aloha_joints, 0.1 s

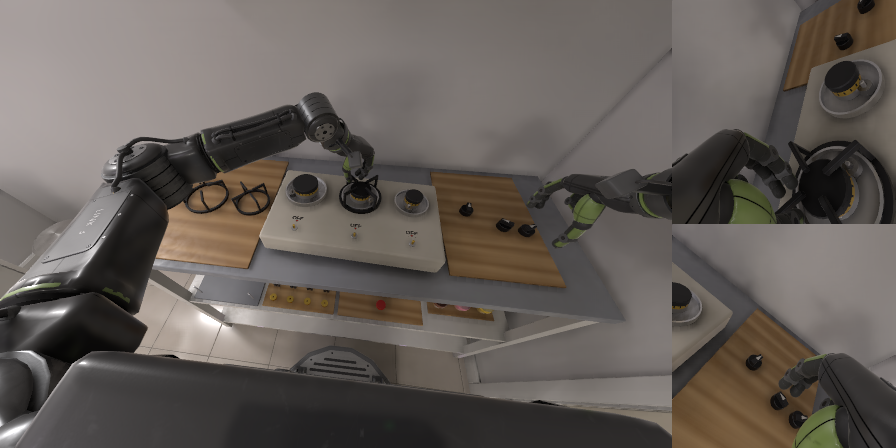R joints 91 93 -79 127 76 -69 37, 398 -374 201, 0 1 -100, 100 0 0, 78, tips 15 0 125, 24 93 125, 7 94 125, -10 41 65, -22 39 59. L joints 81 24 -79 88 67 -61 11, 562 3 136, 10 8 -99, -62 79 0, 17, tips 15 -31 124, 23 -63 125, 6 -63 125, -10 -41 65, -21 -39 59. Torso joints 435. Base. Camera 96 5 545, 59 6 -80, 10 -99 0
[1.413, 0.419, -1.381, 1.531, 1.176, -1.070, 0.193, 0.17, 0.015, -0.031, 0.124, 0.023, -0.063, 0.125, 0.006, -0.063, 0.125, -0.010, -0.041, 0.065, -0.021, -0.039, 0.059, 1.591, 1.626, -1.387, 2.221, 1.325, -1.197, 0.645, 0.82, 0.015, 0.000, 0.125, 0.024, 0.093, 0.125, 0.007, 0.094, 0.125, -0.010, 0.041, 0.065, -0.022, 0.039, 0.059, 0.435, 0.000, 0.000, 0.000]

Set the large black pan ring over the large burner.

[1.443, 0.462, -1.349, 1.551, 1.233, -1.105, 0.148, 0.18, 0.016, -0.031, 0.125, 0.023, -0.063, 0.125, 0.006, -0.063, 0.125, -0.010, -0.040, 0.066, -0.021, -0.039, 0.059, 1.592, 1.626, -1.387, 2.222, 1.324, -1.198, 0.647, 0.82, 0.015, 0.000, 0.125, 0.024, 0.093, 0.125, 0.007, 0.094, 0.125, -0.010, 0.041, 0.065, -0.021, 0.039, 0.059, 0.435, 0.000, 0.000, 0.000]
